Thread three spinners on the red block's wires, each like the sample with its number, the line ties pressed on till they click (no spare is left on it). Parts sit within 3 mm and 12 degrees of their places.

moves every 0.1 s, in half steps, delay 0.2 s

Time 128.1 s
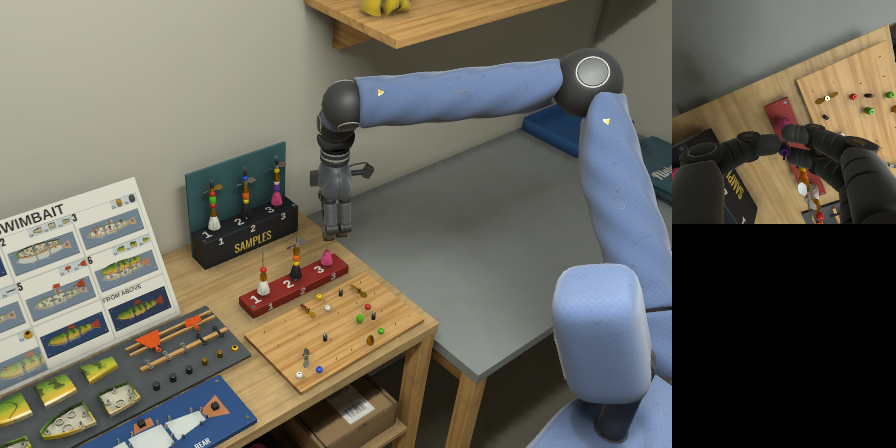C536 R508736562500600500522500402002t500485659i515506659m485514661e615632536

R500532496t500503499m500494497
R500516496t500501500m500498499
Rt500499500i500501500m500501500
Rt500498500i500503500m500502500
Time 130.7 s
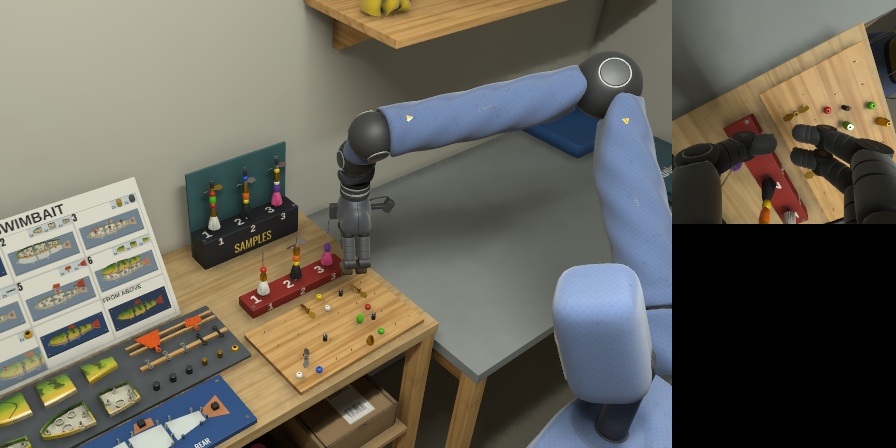C536 R519746545500600501514501401016t500480659i515518660m485519660e626634541

R512532414498518499500e491518513
R506524434498514499500e492514512
R504514457497512501500e496512509
R502506479
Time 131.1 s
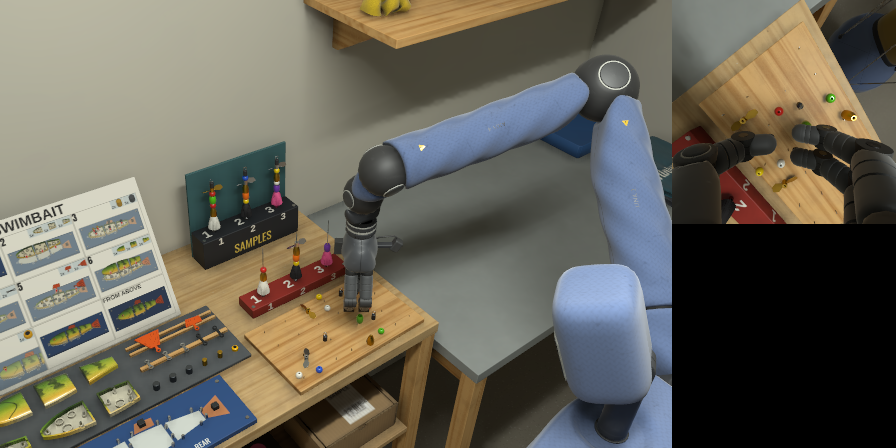C536 R521754526500600501500501400016t500480658i515518660m485519660e626637543

hold
hold
hold
R500504496
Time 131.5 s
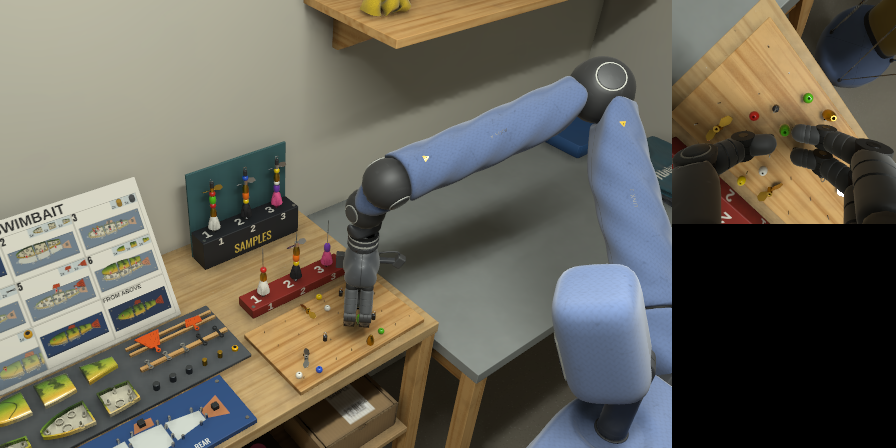C536 R522756520500600500495500400016t500480658i515518660m485519660e625638543

R500512496
R500518496
R499520497
R501516498
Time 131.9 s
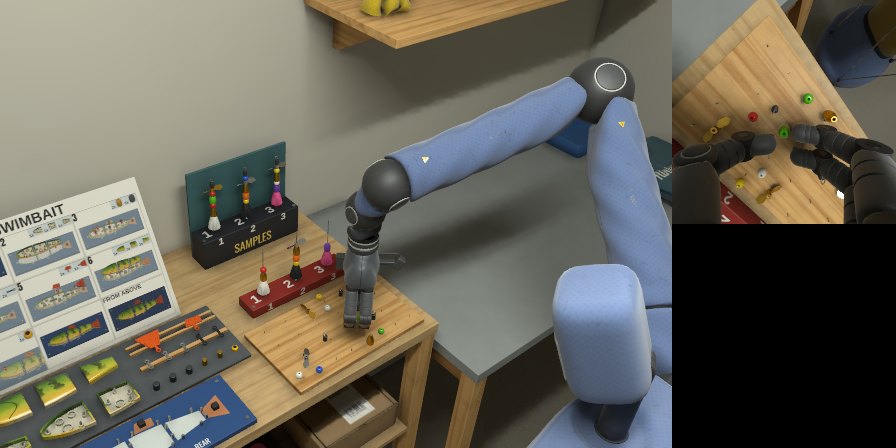C536 R522758520500600500495500400016t500480658i515518660m485519660e625639544

R501512498
hold
hold
Rt500504500i500496500m500496500
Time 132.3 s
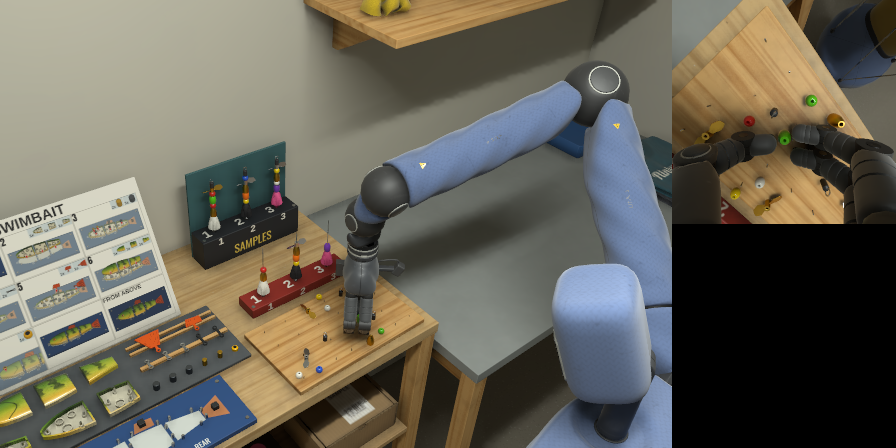C536 R522762520500600500495500400016t500480658i515518660m485519660e624641546

Rt500505500i500495500m500495500
Rm500495500
R499498497t500504500i500495500m500495500
Rt500498500i500501500m500495500
